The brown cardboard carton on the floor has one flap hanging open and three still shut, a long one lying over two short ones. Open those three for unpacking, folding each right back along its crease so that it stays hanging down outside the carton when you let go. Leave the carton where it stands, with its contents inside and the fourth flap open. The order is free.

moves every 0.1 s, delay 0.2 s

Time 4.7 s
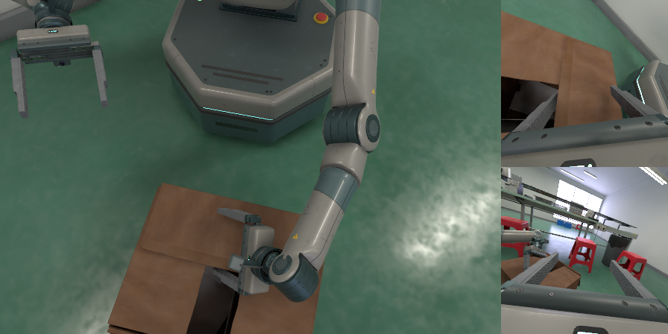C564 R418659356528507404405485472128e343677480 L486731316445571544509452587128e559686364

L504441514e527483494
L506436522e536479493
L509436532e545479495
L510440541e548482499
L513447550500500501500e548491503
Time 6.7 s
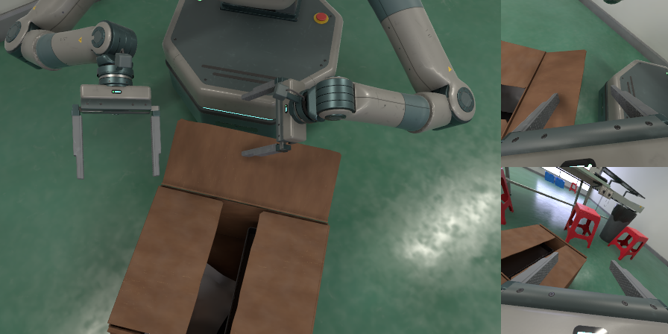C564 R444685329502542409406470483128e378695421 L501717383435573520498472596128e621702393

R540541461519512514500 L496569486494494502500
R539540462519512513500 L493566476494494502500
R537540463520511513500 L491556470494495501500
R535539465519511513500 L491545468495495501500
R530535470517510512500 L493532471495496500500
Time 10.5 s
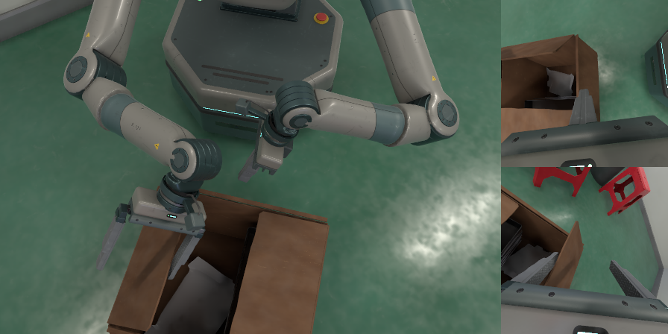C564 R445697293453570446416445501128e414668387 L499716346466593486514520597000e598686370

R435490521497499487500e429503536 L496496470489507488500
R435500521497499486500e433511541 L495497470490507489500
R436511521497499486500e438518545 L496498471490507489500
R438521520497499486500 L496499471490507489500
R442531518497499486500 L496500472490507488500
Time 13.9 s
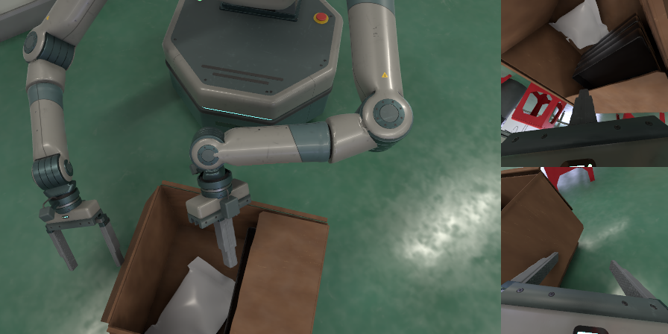C564 R407763308524573437405530499128e374705434 L494724300515574435573536558000e567670358

R480447530 L511547461496486499500
R481439530 L515542463496490499500
R483434528 L515532471
R485431526 L513518482
R486430524 L510504490
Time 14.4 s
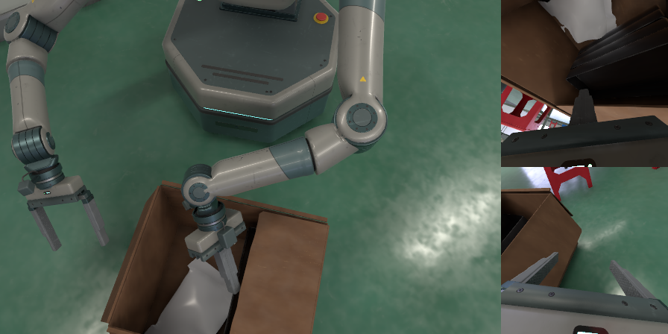C564 R399744319524573436405530499128e361696444 L497741287527571435565537567000e557675360

R488429522 L506488496
R489429520 L503475499
R492436517 L503460499
R494447513 L506450498
R497464508 L512441497
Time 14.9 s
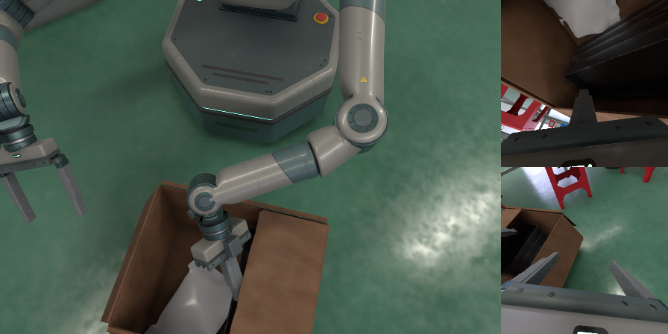C564 R394717328524573436405530499128e352683450 L499737284527571434565537566000e559673359

L520436496
L529436494
L538439491500500501500e537470497
Re502504499 L546446490500499505500
L553453489500499509500
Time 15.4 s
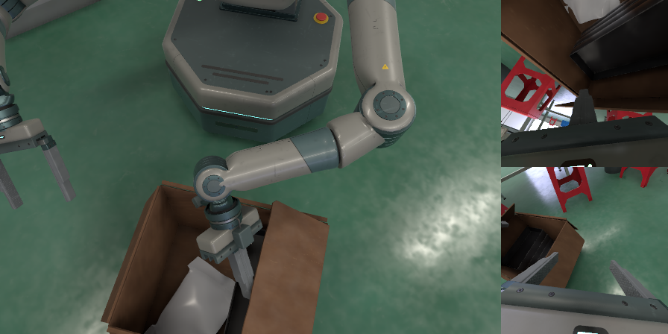C564 R393708329524573437405530499128e350679450 L507713282526571434565538566000e569659357

L558460488500499514500
L561468488501499517500
L564479488501499519500
L566489488501499519500
L567502488502499519500
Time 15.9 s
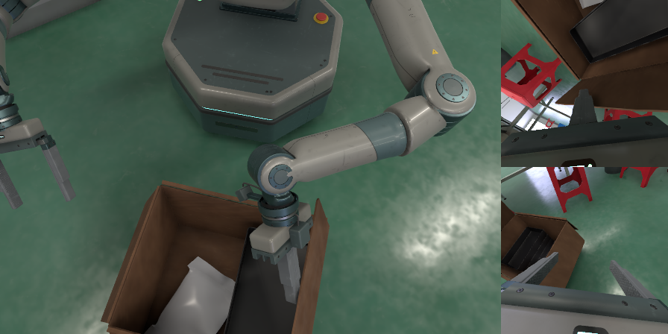C564 R393708329524573437405531499128e351680450 L529698278514575435556548567000e595654361

L566514488502499519500
L562526489503499519500e555524533
L558536490503499520500e547527532
L551545491504499520500e539529531
L544552493504500519500
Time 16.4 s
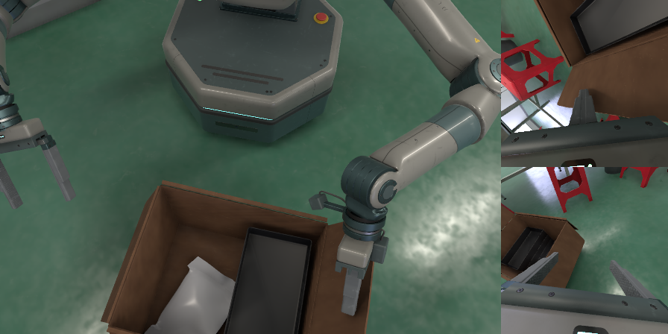C564 R393708329524573437405530499128e351680450 L554705273494578438541558570000e620660373

R500499501 L535559495505500519500
L527563498505500519500
L516567501506499520500
L504569504507499520500
L491569507508499521500
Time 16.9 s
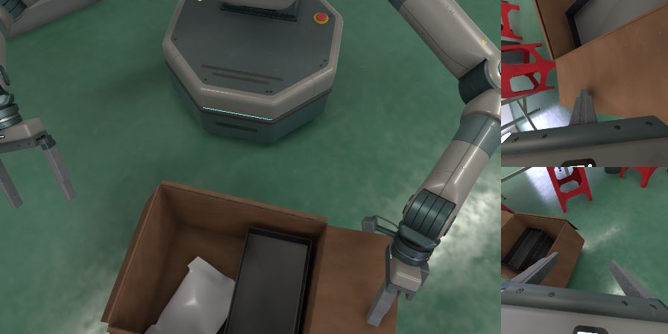C564 R393708330524573437405530499128e351680450 L568728271473578444525562574000e629671382

L479566510509499521500
L472556512509499520500
L470544512508499517500
L472530510506499513500
L477520508505499510500
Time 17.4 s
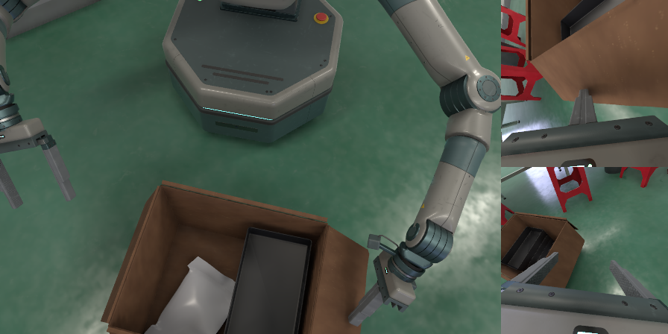C564 R393708330524574437405530499128e351680450 L561753274452574452507557582000e623686384

L485511505
hold
hold
hold
R500499500 L500499501
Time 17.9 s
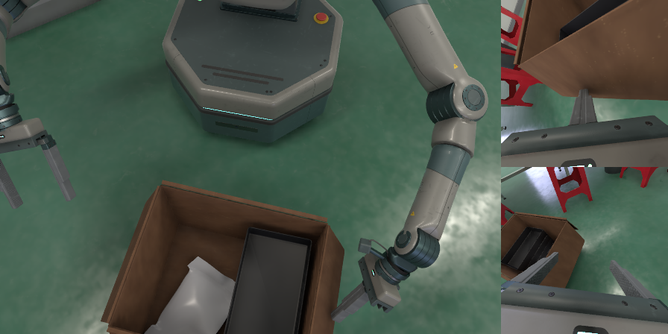C564 R393708330524573437405530499128e351680450 L555758276446571455501554584000e620690384

hold
L502497501
L510489505
L519477509
L528463513
L531453516500500500540
L531446517500501500540
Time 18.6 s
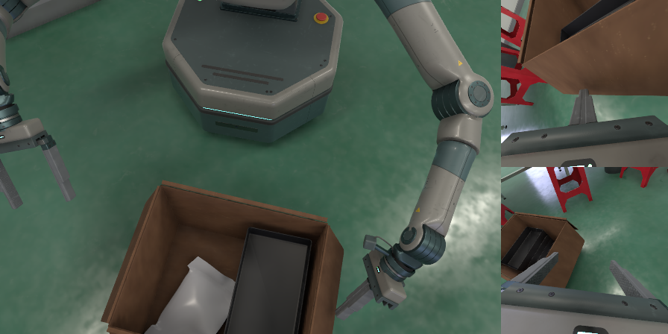C564 R393708329524573437405530499128e351680450 L559753278447572455501554584000e625687387

L529441517500501500540
L526438515500501500540
L524436514500500500540
L522436513501500500540
L519436512501500500540
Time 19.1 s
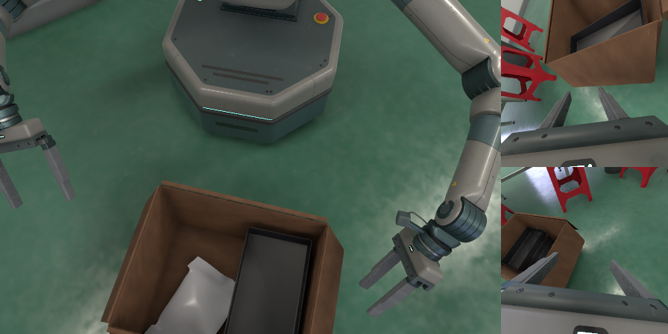C564 R393708329524573437405530499128e351680450 L571728285447572455502554584094e639675394

L516442510500500501522
L512452509
L507468506
hold
hold
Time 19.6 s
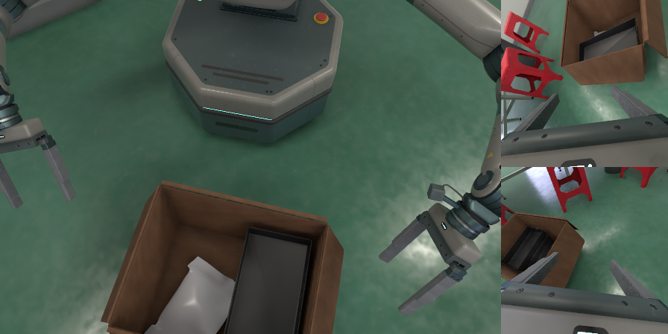C564 R393708329524573437405530499128e351680450 L577710288446571455501554584128e645666398

hold
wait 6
L499498500
hold
hold
hold
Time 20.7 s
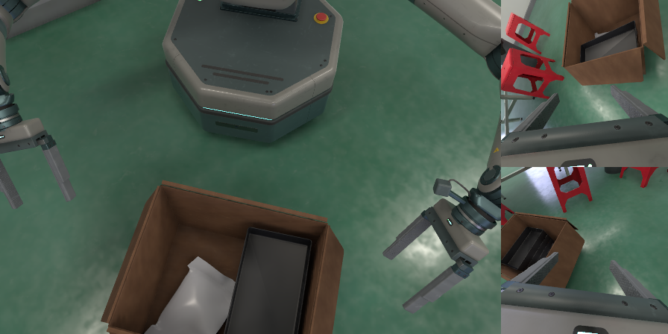C564 R393708329524574437405530499128e351680450 L577708289446571455501554584128e645666398

hold
hold
hold
hold
hold
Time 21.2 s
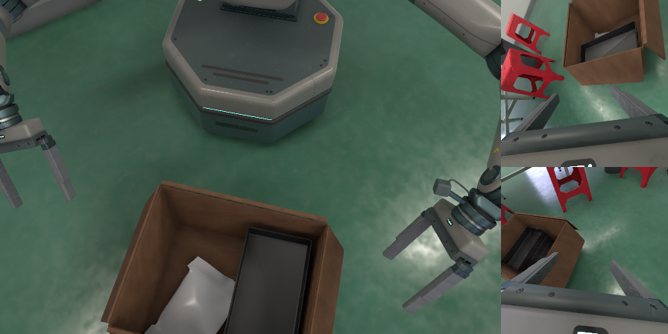C564 R393708329524574437405530499128e351680450 L577708289446571455501554584128e645666397

hold
hold
hold
hold
hold
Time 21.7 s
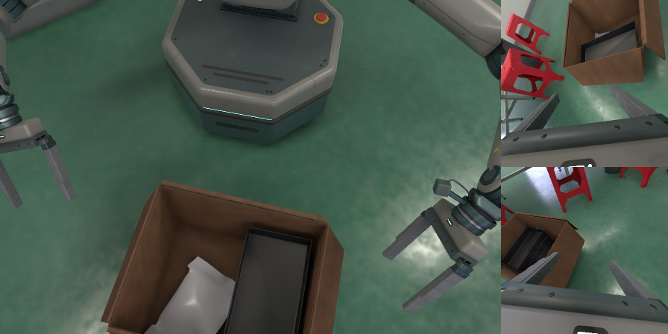C564 R393708329524574437405530499128e351680450 L577708289446571455501554584128e645666397

done
